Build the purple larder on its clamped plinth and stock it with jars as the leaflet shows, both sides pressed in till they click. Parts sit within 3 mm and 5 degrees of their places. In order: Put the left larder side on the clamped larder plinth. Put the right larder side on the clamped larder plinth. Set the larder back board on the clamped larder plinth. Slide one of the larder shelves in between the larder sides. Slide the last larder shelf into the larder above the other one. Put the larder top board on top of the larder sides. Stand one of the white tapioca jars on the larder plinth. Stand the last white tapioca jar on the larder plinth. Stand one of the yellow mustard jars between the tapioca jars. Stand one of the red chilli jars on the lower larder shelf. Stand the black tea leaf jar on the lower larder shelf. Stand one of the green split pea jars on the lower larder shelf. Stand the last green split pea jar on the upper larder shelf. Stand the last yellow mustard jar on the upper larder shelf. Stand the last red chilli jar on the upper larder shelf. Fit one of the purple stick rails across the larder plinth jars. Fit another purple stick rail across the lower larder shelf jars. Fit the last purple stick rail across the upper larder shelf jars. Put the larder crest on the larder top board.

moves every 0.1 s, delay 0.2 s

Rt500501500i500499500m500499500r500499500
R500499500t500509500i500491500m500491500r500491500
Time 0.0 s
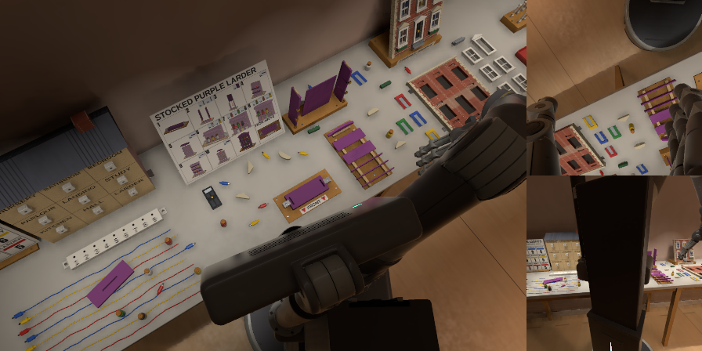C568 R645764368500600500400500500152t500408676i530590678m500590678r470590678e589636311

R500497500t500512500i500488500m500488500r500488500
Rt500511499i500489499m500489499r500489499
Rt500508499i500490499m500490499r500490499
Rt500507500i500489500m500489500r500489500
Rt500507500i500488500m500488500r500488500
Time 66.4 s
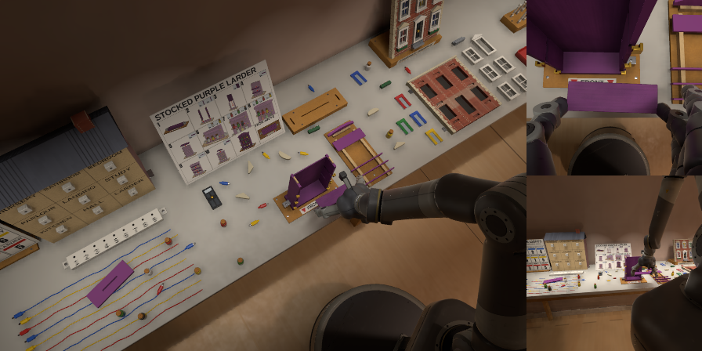C568 R563800350482591538588499547121t500424676i530598675m500569678r470598676e603646293

R488503497
R497501499
hold
hold
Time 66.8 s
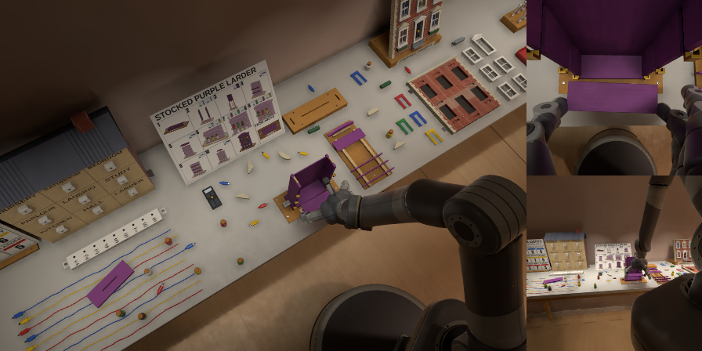C568 R554804348482591538589498546121t500424676i530598675m500569678r470598676e591650293

hold
R499500502
R498500503
R497500504
R497500504
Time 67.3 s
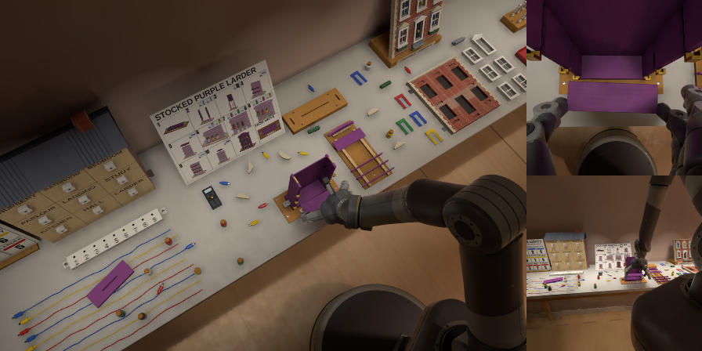C568 R554804349482591538589498547121t500424676i530598675m500569678r470598676e591650293

R497500504
R497499504
R497499503
R497500503
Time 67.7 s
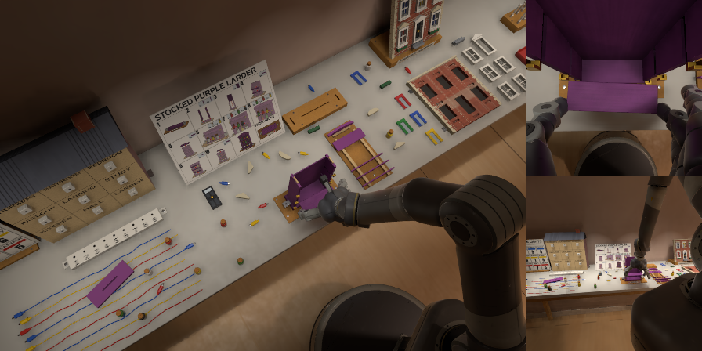C568 R552804350482591538589499547121t500424676i530598675m500569678r470598676e590650293

R497500503500499500500
R498500504
R498500504500499500500
R498500505500498500500
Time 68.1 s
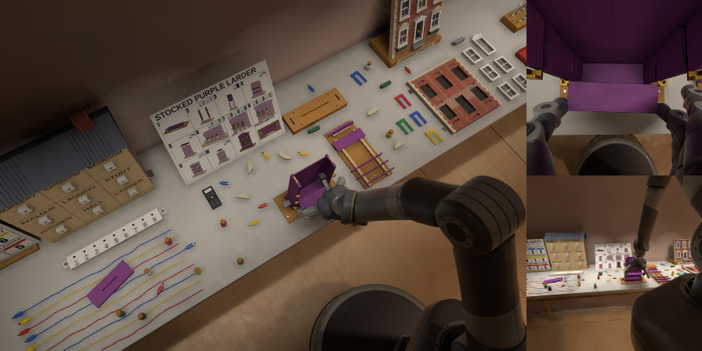C568 R551804352482591537588498547121t500425676i530598675m500569678r470598676e589651293

R498500505
R498500505
R498500504500499500500
R498499504
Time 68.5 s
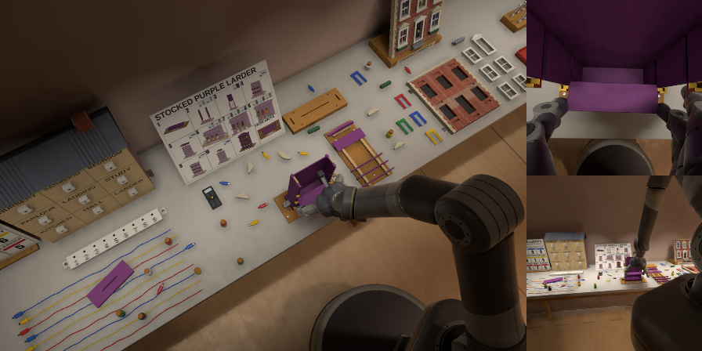C568 R550804354481591537587498549121t500425676i530598675m500569678r470598676e589652294

R499499503501499500500
hold
hold
Rt500512502i500501499m500481501r500501499
